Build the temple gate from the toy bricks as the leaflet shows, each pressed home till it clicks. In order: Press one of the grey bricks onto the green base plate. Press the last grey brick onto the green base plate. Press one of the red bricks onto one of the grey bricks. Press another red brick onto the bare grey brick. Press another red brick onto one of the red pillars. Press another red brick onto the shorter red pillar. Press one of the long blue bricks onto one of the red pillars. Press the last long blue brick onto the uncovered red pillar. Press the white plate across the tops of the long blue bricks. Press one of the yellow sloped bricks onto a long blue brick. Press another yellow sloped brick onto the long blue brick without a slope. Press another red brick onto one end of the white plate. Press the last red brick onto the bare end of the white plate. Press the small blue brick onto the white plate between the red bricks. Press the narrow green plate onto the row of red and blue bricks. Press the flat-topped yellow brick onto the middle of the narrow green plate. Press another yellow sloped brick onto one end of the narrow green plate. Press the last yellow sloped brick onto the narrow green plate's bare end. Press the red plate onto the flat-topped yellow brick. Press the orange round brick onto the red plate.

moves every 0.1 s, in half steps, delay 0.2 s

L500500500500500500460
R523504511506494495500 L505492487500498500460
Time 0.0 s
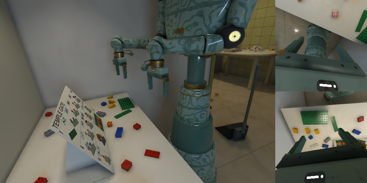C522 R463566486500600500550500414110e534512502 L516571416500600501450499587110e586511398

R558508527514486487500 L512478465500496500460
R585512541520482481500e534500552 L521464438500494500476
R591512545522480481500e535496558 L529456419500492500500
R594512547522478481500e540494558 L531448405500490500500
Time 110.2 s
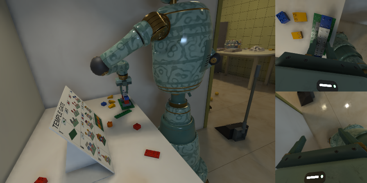C522 R601634548544589506508503400110e632552511 L463603499494598517596500529031e447534421

L500502500500500500515
L500500500
hold
hold
L502494499
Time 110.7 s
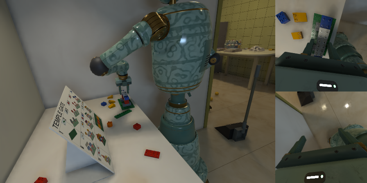C522 R601634548544589506508503400110e632552511 L463603499494598517596500529046e447534421

L500476500
L497454499500502500504
L492446497498512501500
L483450493496524502500
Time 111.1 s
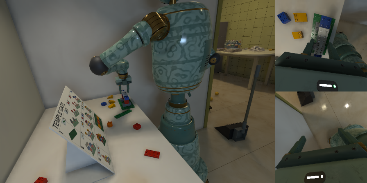C522 R601634548544589506508503400110e632552511 L463599499495598517596500528050e446532420

L471466492495534504500
L465482488495536504500
L464498486495536503500
L465504488495536503500
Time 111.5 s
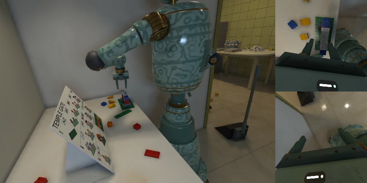C522 R601634548544589506508503400110e632552511 L458591497496599516600503508050e444526418

L468512489495536503500
L471516490495538503500
L474520488495538503500
L477520489495536503500
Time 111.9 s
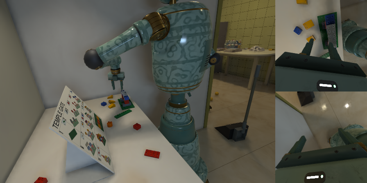C522 R601634548544589506508503400110e632552511 L451593495498599513598505481050e444525417

L480524490495536503500
L480526492495536503500
L480526492495536503500
L480526492495536503500
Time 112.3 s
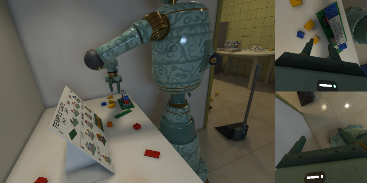C522 R601634548544589506508503400110e632552511 L447598492499600510590505456050e444526417

L480530490492536502500
L482532491492536502500
L483536493492536502500
L483540493492534502500
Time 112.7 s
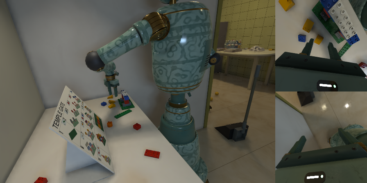C522 R601634548544589506508503400110e632552511 L443605491500600505575503434050e444528419

L488540493494528501500
L494536496496520502500
L496522497498510501500
hold
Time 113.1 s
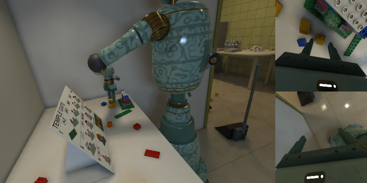C522 R601634548544589506508503400110e632552511 L440613490500600500560500420050e446531422

L500500500
hold
hold
L499510498
L498522496500498500500
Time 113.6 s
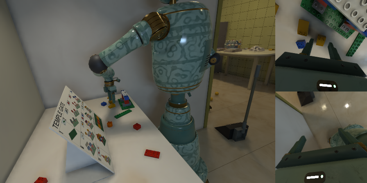C522 R601634548544589506508503400110e632552511 L440614490500600500559500419050e446532422

L498532496
L499536498
L500530500
L500520500
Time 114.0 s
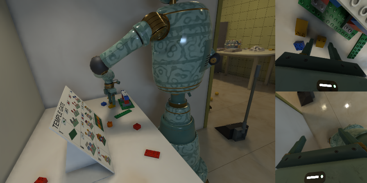C522 R601634548544589506508503400110e632552511 L439620489500600500560500420050e447535423

L500510500
hold
hold
L499500498500500500460
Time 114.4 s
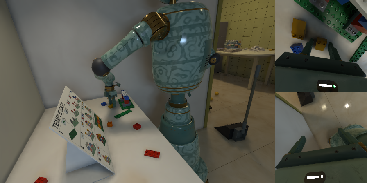C522 R601634548544589506508503400110e632552511 L440623489500600500559500420050e448536424

L499500498500500500460
L502498499500500500460
L502498499500500500490
L500496500500500500490
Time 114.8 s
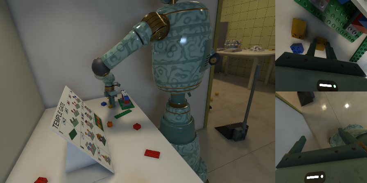C522 R601634548544589506508503400110e632552511 L440623489500600500559500420031e448536424

L500476500500500500490
L501452502500498500500
L507440501500486500500
L514440502500474500500
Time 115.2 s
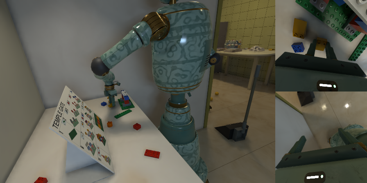C522 R601634548544589506508503400110e632552511 L440618489500600500560500420031e447534423

L519446502500468500500
L519454502500464500500
L520462499499462498500
L521464498501462497500
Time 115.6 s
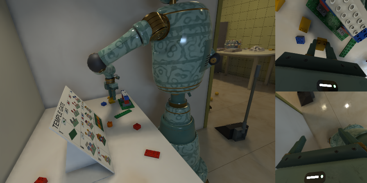C522 R601634548544589506508503400110e632552511 L443607489499600500576501435031e445529420

L523468498500462500500
L525470497500464500500e492482497
L528472498500464500500
L529476495499462498500
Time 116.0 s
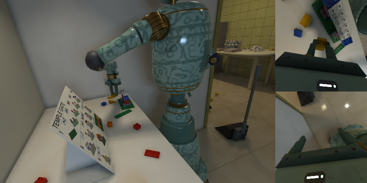C522 R601634548544589506508503400110e632552511 L448600489499600500590501457031e443526419

L530478494499462498500
L532480493500462500500
L532480493500462500500
L534482492500462500500
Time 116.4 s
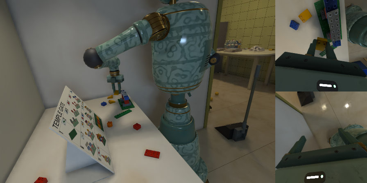C522 R601634548544589506508503400110e632552511 L454595488500600500599500483031e443524418

L538484490501462497500
L541490489501464497500
L544500485499464498500
L546512484500464500500
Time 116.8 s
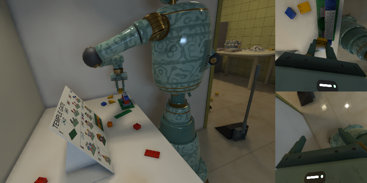C522 R601634548544589506508503400110e632552511 L461592486500600501599500510031e443523417

L532524489500474500500
L517530494500486500500
L505522497
L502508499
